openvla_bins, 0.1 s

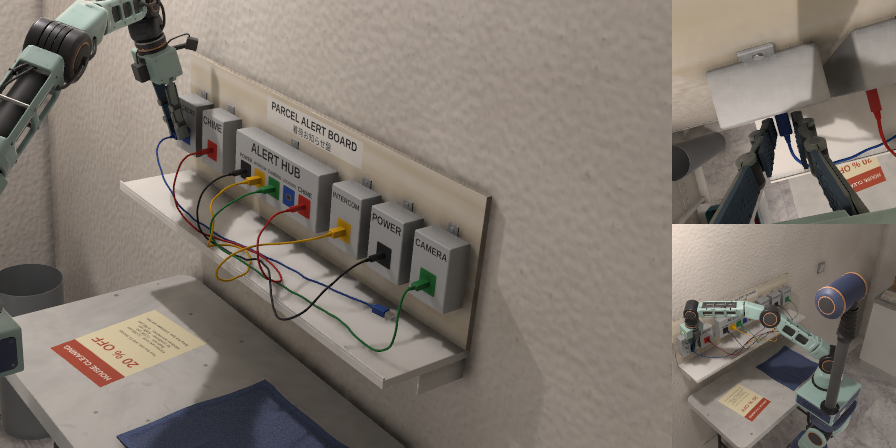R -338 -206 2128, 19 83 52, 59 33 -74, 22. Base. Camera 835, 7 -91 -41

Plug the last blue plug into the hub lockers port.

127 121 121 128 128 128 41 128 128 128
